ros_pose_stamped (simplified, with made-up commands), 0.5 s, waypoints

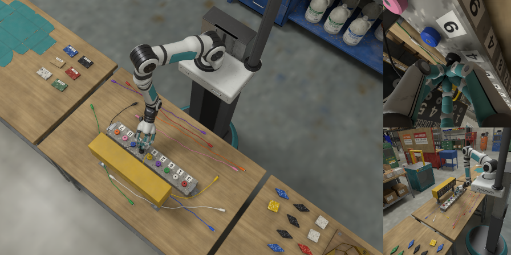R 519 -67 96, 69 22 -69, -12 97 19, 8, tips 0 -12 145, 9 -3 143, 6 9 144, -8 11 145, -12 -6 145. Base. Camera 1022 525 1965, -37 -22 -90, -61 79 6
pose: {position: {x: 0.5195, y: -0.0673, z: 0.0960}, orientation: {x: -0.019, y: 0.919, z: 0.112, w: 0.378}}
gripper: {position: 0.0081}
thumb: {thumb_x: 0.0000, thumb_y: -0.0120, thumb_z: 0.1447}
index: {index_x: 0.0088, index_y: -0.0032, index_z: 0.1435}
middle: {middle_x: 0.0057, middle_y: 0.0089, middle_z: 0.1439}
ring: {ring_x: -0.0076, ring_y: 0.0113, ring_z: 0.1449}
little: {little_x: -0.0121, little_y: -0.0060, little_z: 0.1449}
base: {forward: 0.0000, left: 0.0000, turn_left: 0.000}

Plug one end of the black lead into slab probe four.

pose: {position: {x: 0.5147, y: -0.0678, z: 0.0888}, orientation: {x: -0.019, y: 0.920, z: 0.111, w: 0.375}}
gripper: {position: 0.0000}
thumb: {thumb_x: 0.0000, thumb_y: -0.0100, thumb_z: 0.1435}
index: {index_x: 0.0068, index_y: -0.0022, index_z: 0.1424}
middle: {middle_x: 0.0048, middle_y: 0.0068, middle_z: 0.1429}
ring: {ring_x: -0.0052, ring_y: 0.0071, ring_z: 0.1427}
little: {little_x: -0.0078, little_y: -0.0021, little_z: 0.1427}
base: {forward: 0.0001, left: -0.0001, turn_left: 0.000}
